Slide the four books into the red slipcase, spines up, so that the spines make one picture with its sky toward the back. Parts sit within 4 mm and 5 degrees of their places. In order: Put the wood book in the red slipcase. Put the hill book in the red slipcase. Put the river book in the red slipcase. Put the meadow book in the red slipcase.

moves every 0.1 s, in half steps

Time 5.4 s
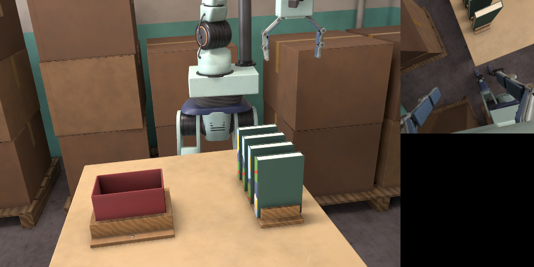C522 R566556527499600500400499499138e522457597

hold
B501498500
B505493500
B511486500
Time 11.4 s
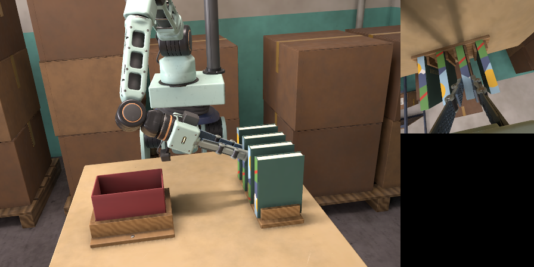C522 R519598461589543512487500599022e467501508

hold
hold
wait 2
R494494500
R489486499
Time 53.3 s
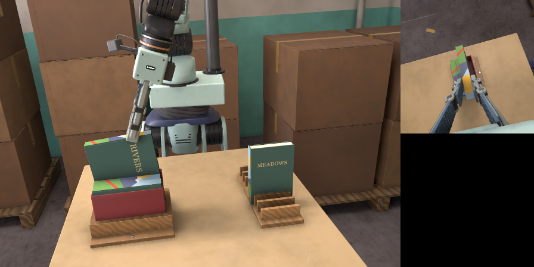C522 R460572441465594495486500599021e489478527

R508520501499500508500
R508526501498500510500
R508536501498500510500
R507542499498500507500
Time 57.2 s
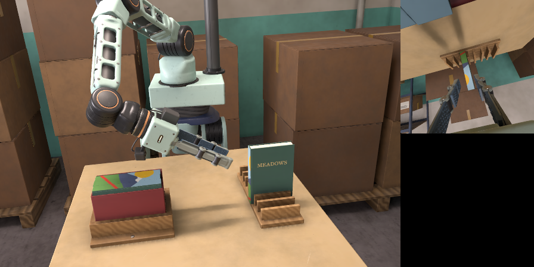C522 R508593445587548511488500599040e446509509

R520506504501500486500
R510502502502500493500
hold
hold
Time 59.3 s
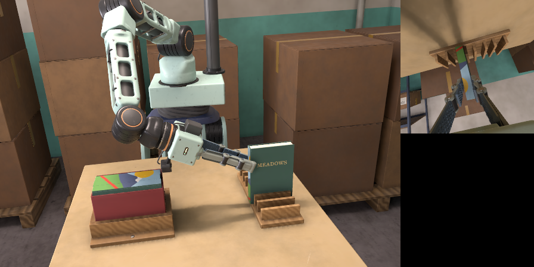C522 R521599447589544511487500599022e449513506

hold
hold
R497494500
R493484498
R486464499500500503500
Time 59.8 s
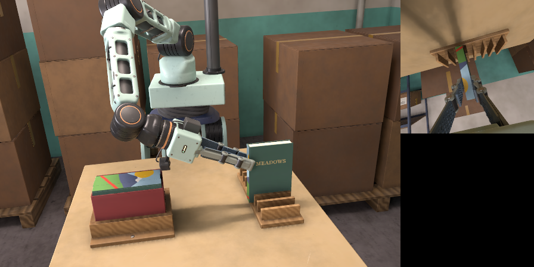C522 R520597446589544511487500599021e449512506

R477446498499500508500
R469426500497500515500
R462412501497500521500
R454408505496500532500
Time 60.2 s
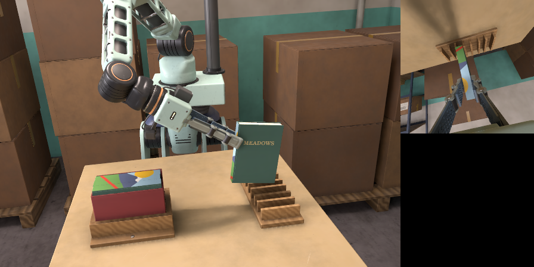C522 R514583446583555510488500599021e452498513

R447404506497502542500
R441412514496504551500
R436426517495506556500
R426442518495508562500
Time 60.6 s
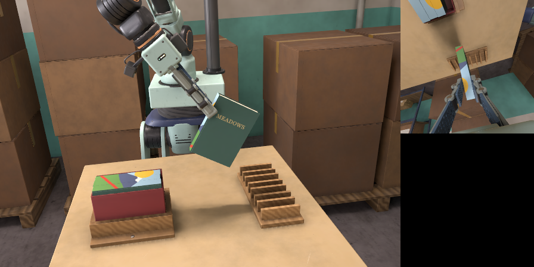C522 R498562449551586504492500600021e463478528

R418458517496510566500
R411476513496506566500
R405488505494500568500
R404504495495496565500
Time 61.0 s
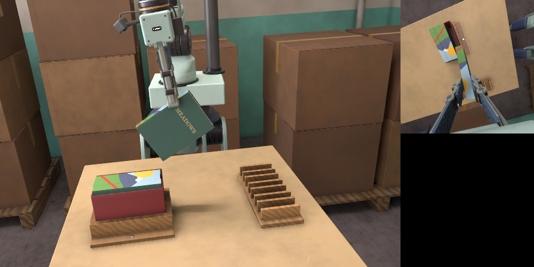C522 R479557452503600499496501600021e475469537

R405512486496492561500
R418520480499488551500
R438524479498490538500
R457526484498492525500
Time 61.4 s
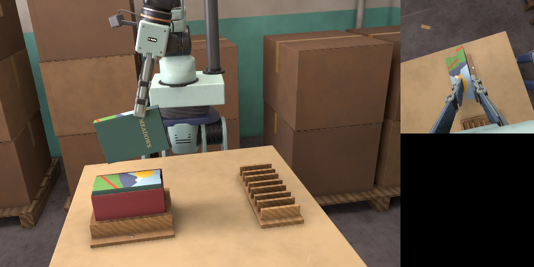C522 R463561448470595497489499599021e481471535

R471526488497494515500
R485520492
R496516498
R500510500
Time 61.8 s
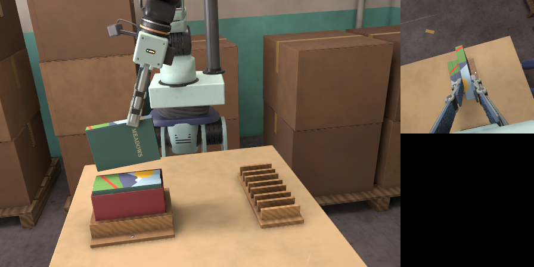C522 R460565447466594496487500599021e482472533

R500506500
hold
hold
hold
R501502502500500503500
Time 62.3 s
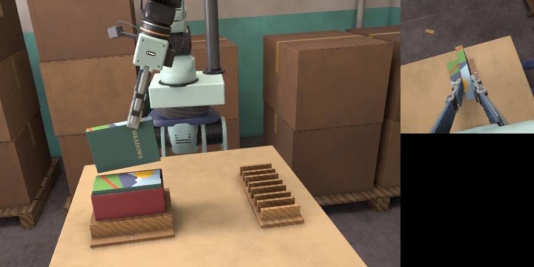C522 R460566447466594496487500599021e482473533

R501508502
R503512500
R500512500
R500508497
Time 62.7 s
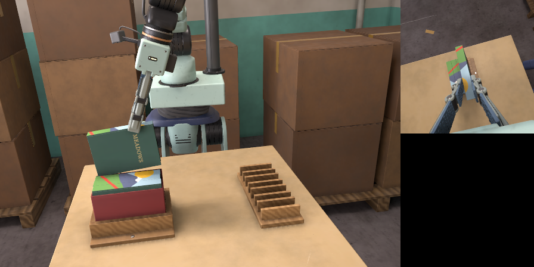C522 R460569447465594496487500599021e482473532

R500504494
R502502493
R500504494
R500506497
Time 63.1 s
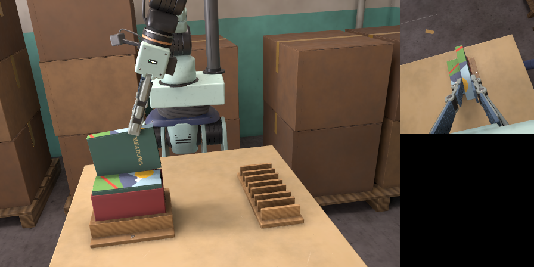C522 R460570445465594496487499599021e483474530

R499508498e492502496
R496508498
R492508499
R496508501498500501500
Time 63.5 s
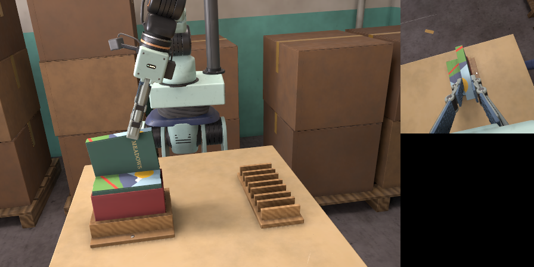C522 R459572445465594496487500599021e481475529

R503512500498500504500
R507518502499500508500
R510528502498500510500
R510534502498500510500
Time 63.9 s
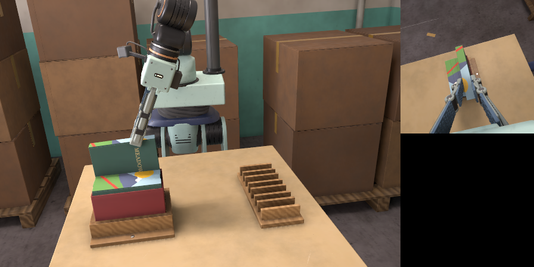C522 R461577446459591495487500599021e484476528

R507540502498500507500
R503544500
R501544502501500502500
R501540502
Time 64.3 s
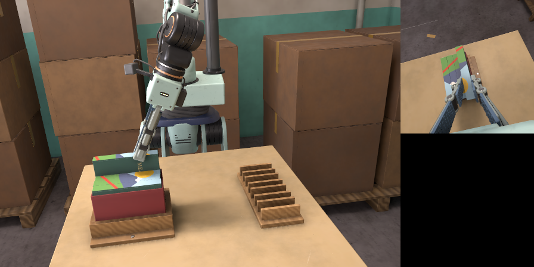C522 R461587446457590495487500599021e487479525

R501536502
R500524500
R498516501
R500510500
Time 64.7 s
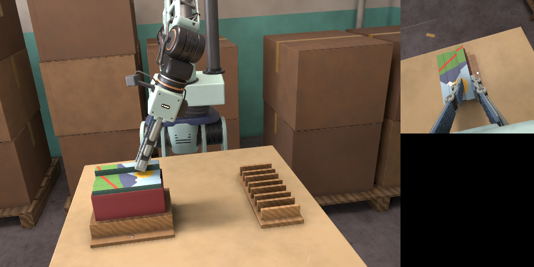C522 R461592446457590495487500599021e487481523

R500504500
hold
hold
R498502501500500500510
hold
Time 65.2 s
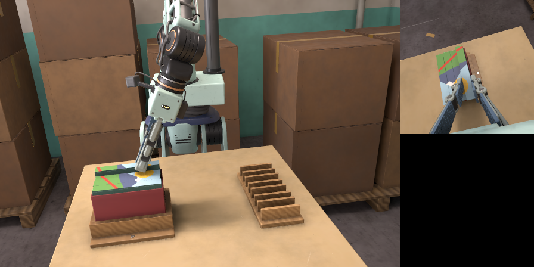C522 R461593446458590494487500599023e487482523

hold
hold
hold
hold
R500496500500500500504
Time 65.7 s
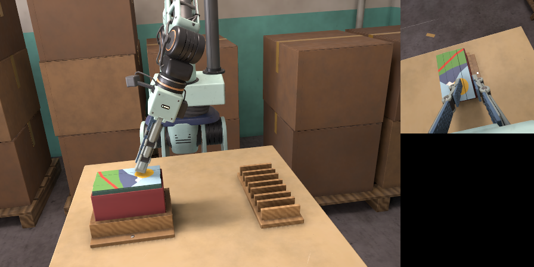C522 R461593446457590494487500599031e487482523

R502488499500500500524
R506472500
R510456502501500502534
R515442503
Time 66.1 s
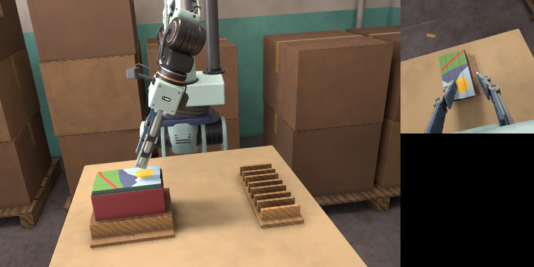C522 R462587446457590495487500599067e487479525

R520434502500500500513
R521434503
R518444503
R514458501
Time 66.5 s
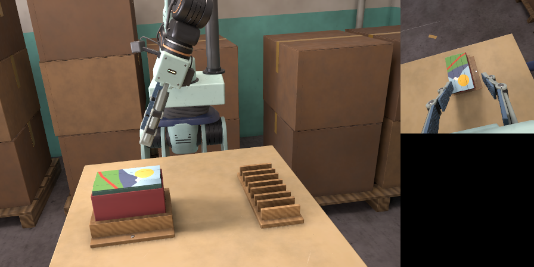C522 R467573447457590494487500599080e488475530

R508474501
R504488499
hold
hold
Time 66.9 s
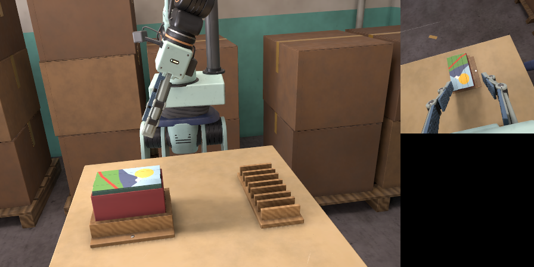C522 R468569447457590495487500599080e488474531

hold
hold
hold
hold
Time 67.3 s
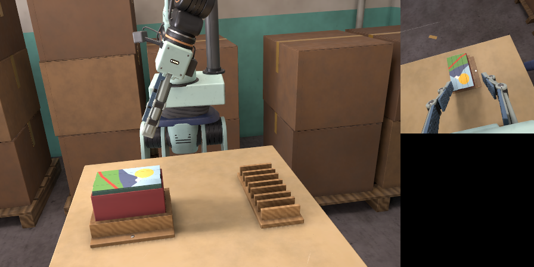C522 R468569447457590495487500599080e488474531

hold
hold
hold
hold
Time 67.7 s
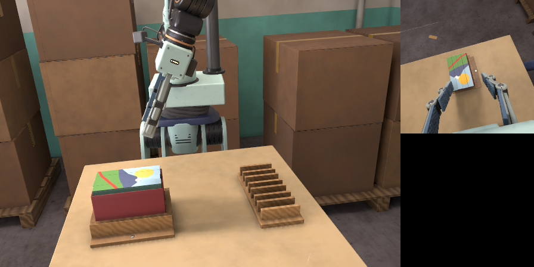C522 R468569447457590495487500599080e488474531

done
